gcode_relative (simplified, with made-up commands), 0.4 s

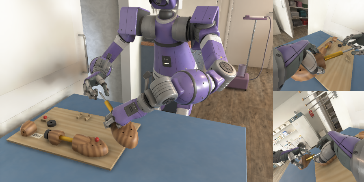R 536 -85 190, 44 82 -37, 90 -43 12, 34, tips 15 22 125, 23 71 125, 6 72 125, -10 40 66. L 594 28 138, -39 -54 -75, -85 51 8, 56, tips 14 -11 125, 23 -80 125, 7 -83 125, -10 -42 56. Base. Camera 1166 415 559, -80 -43 -41, -47 88 -1

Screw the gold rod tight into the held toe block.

T1 G91 G1 X0.6 Y3.0 Z-0.9 A-29.5 B-33.0 C27.1 S34.1
T2 G91 G1 X0.0 Y0.0 Z0.0 A0.0 B0.0 C0.0 S41.4
